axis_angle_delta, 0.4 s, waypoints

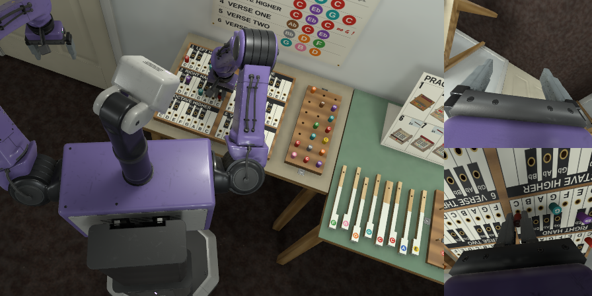R 477 -248 61, 0 0 -100, 41 91 0, 15. L 521 271 254, 0 0 -100, 0 100 0, 94. Base. Camera -269 -92 1290, 40 -11 -91, -8 -99 8

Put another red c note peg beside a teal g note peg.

right position: 0.0 0.0 -0.9; rotation: -0.05 -0.97 0.25 0.1; gripper: 0.8
left position: 0.0 0.0 0.0
base: 0.0 0.0 0.0
